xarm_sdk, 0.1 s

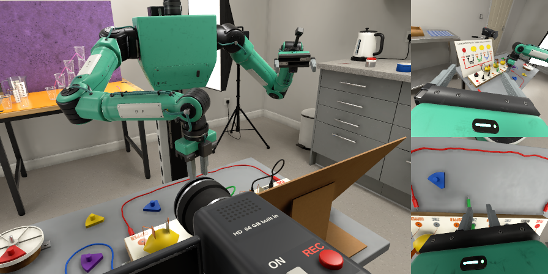R 644 -90 103, -8 4 -100, -42 91 7, 32. L 475 323 339, 85 -49 -19, -50 -86 -2, 110. Camera 1319 -284 507, -88 28 -38, 32 95 -3
right.set_servo_cartesian([643.6, -90.0, 103.0, 175.8, -3.0, -155.1])
right.set_gripper_position(251)
left.set_servo_cartesian([475.3, 323.2, 338.7, -174.7, -79.3, -35.4])
left.set_gripper_position(850)

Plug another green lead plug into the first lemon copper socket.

right.set_servo_cartesian([671.8, -120.1, 91.4, 165.4, -9.1, -151.0])
left.set_servo_cartesian([475.3, 323.3, 338.6, -174.7, -79.3, -35.5])
